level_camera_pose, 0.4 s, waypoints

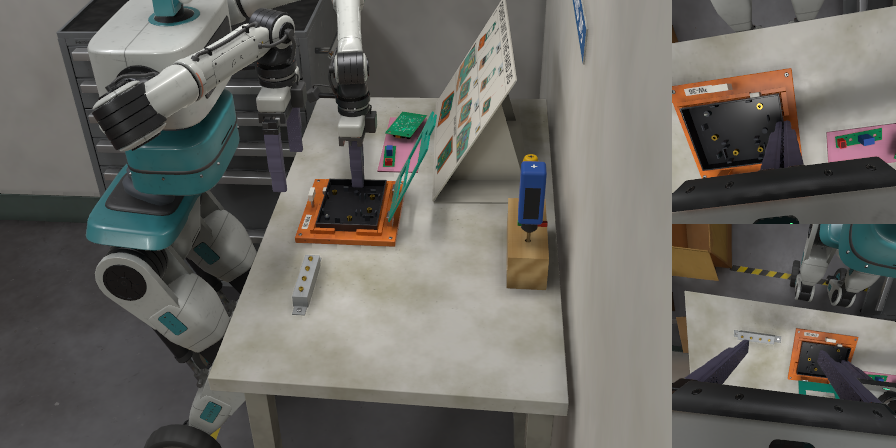R -144 793 1338, 0 100 0, 17 0 99, 128. L -22 970 1554, 0 100 0, 16 0 99, 2. Base. Camera 1000, -4 57 82, 100 7 0
R464698585500600500517500599128 L494742638500600500516500599002 B500500500

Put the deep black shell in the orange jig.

L494742638500600500516500599016
